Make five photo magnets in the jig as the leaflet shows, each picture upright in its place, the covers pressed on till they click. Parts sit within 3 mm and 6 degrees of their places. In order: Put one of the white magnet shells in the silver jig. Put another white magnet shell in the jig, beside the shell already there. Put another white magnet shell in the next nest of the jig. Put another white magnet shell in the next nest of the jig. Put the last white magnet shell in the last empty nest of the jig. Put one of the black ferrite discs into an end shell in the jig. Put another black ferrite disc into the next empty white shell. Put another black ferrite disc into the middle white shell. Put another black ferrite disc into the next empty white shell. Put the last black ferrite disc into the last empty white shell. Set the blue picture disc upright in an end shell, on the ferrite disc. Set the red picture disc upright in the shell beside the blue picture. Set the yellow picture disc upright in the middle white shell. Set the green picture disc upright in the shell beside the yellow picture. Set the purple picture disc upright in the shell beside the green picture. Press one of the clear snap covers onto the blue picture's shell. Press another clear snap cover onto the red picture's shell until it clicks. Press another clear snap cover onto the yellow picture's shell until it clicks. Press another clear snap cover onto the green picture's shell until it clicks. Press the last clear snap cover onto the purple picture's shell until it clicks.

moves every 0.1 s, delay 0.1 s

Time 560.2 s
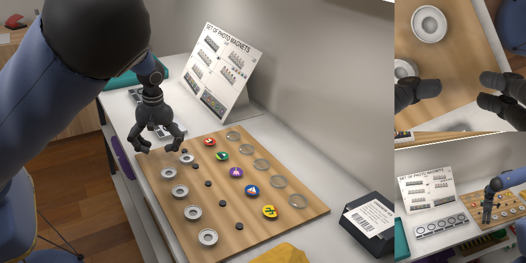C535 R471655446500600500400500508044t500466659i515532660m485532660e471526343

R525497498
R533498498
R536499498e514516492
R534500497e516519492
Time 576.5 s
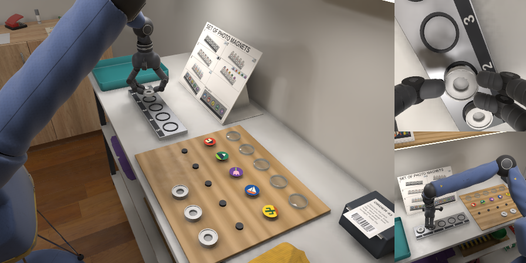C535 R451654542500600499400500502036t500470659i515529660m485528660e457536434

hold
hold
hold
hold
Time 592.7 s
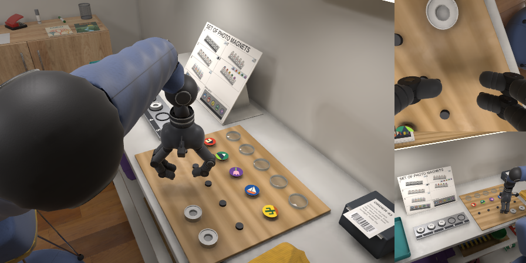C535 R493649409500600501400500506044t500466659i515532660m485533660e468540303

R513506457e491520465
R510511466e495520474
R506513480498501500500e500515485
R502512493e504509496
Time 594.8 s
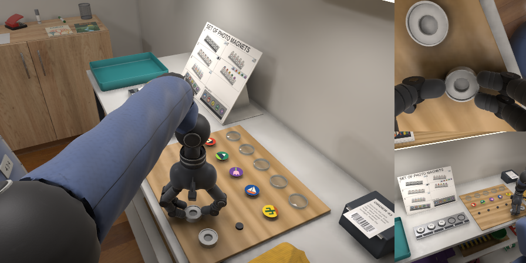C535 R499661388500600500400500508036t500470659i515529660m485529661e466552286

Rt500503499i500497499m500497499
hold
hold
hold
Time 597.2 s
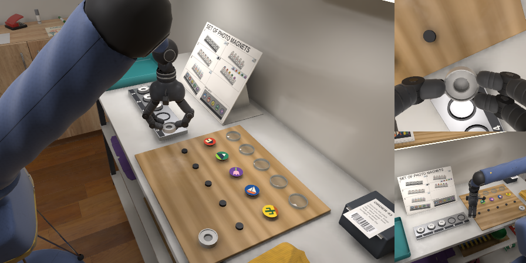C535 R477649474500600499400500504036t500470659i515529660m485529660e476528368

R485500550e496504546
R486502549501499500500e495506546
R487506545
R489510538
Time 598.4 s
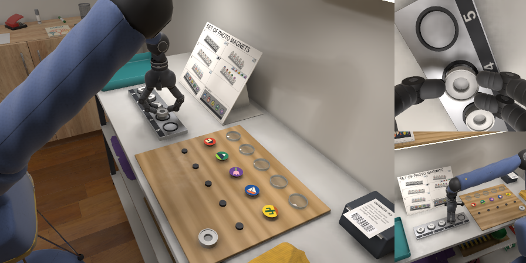C535 R469656507500600500400500503036t500470659i515529660m485529660e474534401

R499502501
R499504501
R499505500
R499505500
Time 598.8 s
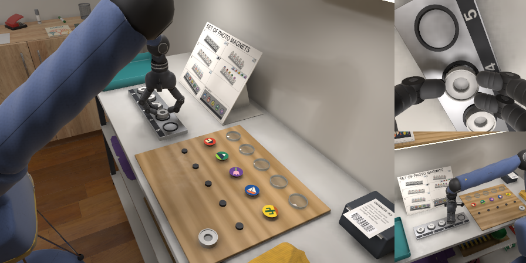C535 R469658507500600500400500503036t500470659i515529660m485529660e475534401

R499504500t500503499i500498499
Rt500501500i500499500m500499500
R498500500t500499500i500501500m500501500
Rt500498500i500502500m500503500
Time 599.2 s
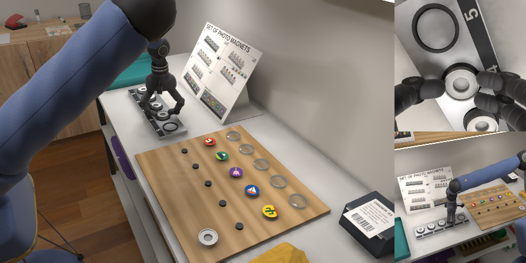C535 R469659507500600500400500503036t500470659i515529660m485529660e475536402

Rt500496500i500504500m500504500
hold
hold
hold
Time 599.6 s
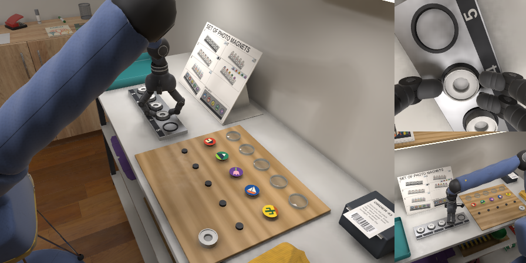C535 R469659507500600500400500503044t500466659i515532660m485533660e475536402

hold
R499499501
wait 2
R499499500
R499498500
R499491500e495494500
R499483498e493490496
R502478486
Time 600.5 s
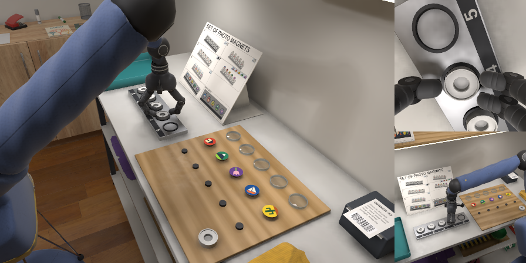C535 R469658507500600500400500503044t500466659i515533660m485533660e474534402

R508478472
R511484460
R513491454e506494456
R514497451e505496455
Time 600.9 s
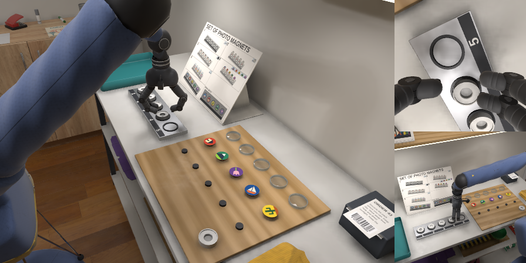C535 R472650496500600501400500503044t500466659i515533660m485533660e474530388

R513498452
R513499452499501500500
R514499451e503502454
R514499450e501502453
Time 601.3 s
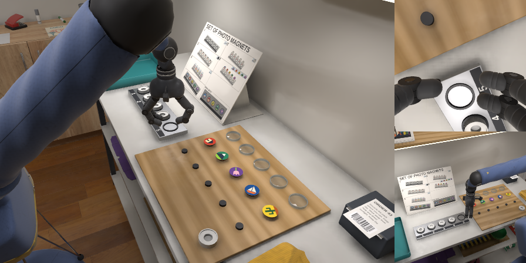C535 R478649474500600501400500503044t500466659i515533660m485533660e477529367

R513498450e500503453
R513498452499501499500e499505454
R514499451e497506454
R514499451e496507454
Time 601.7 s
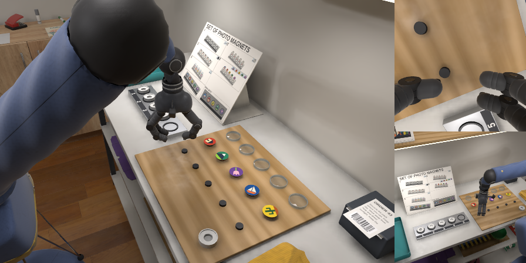C535 R485649452500600501400500504044t500466659i515533660m485533660e476530345

R514499452e495508454
R514499451499501500500e493510454
R513499451e492511455
R514499451e491512456
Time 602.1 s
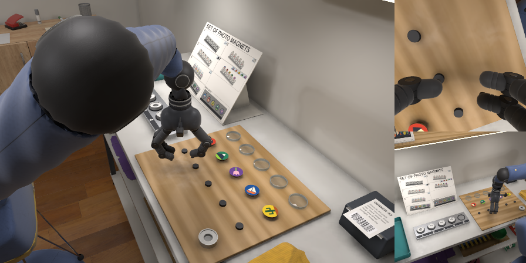C535 R491649429500600501400500505044t500466659i515533660m485533660e473534323

R514498451e490513457
R514498450e488515457
R513499451499501500500e488516459
R514499451e487518460
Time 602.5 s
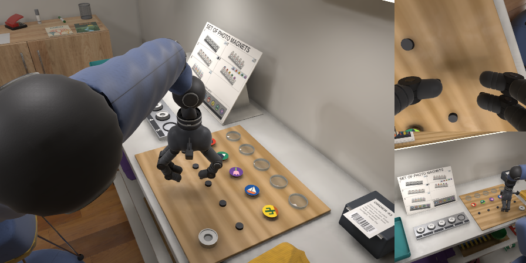C535 R497649407500600501400500505044t500466659i515533660m485533660e468540302

R514498451499501499500e487519462
R514499450e486520464
R514501452e487521466
R513506457498501499500e491523471
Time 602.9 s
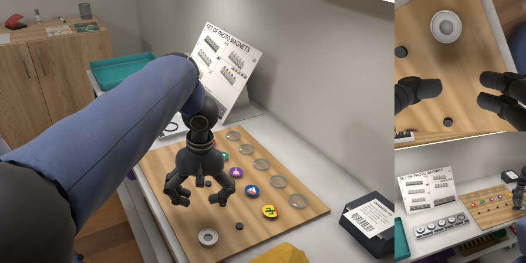C535 R504649385500600502400500507044t500466659i515533660m485533660e461549284

R510511465e494521477
R506513479
R503512491
R500506498
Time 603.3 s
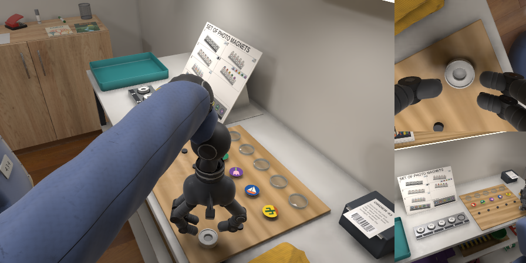C535 R508654370500600501400500507044t500466659i515533660m485533660e458558273

R499501501
hold
hold
hold
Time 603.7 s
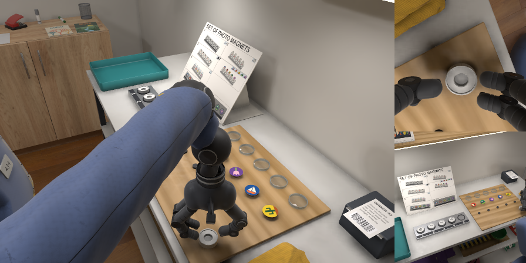C535 R508656369500600500400500507044t500466659i515533660m485533660e458558273

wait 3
R499498501
hold
hold
R498504500
R498509501
R499509501
R499506500
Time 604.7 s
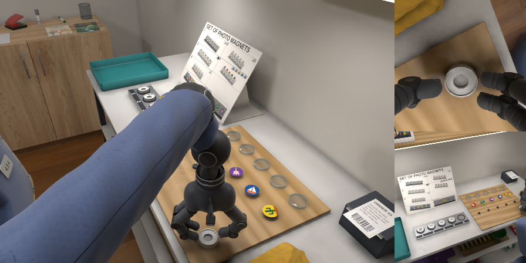C535 R508659369500600500400500507044t500466659i515533660m485533660e459559273

R499502500
hold
Rt500501500i500496500m500495500
Rt500502500i500495500
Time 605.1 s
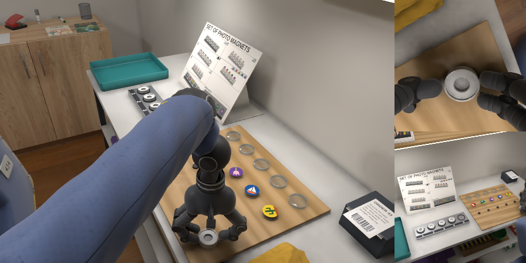C535 R509661369500600500400500507044t500466659i515533660m485533660e459560273

Rt500504500i500495500m500495500
Rt500502500i500499500m500499500
Rt500503499i500499499m500499499
Rt500504499i500498499m500497499
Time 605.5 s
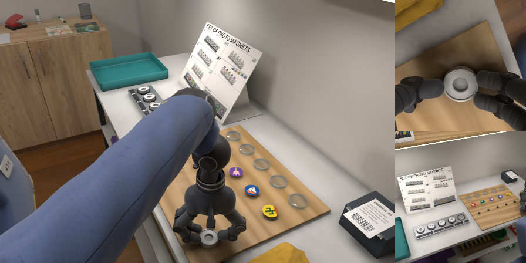C535 R509661369500600500400500507037t500469659i515528660m485528660e459560273

hold
Ri500497499
Rt500504498
hold
hold
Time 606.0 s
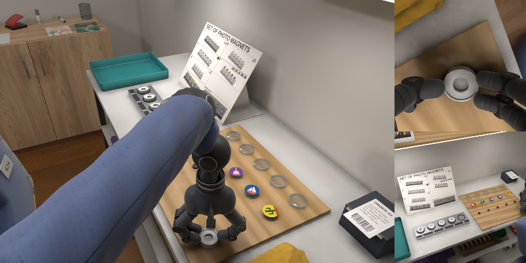C535 R509661369500600500400500507036t500470659i515528660m485528660e459560273

R498491501
R498482503e496492501
R495475515e498483510
R491474529e503478520
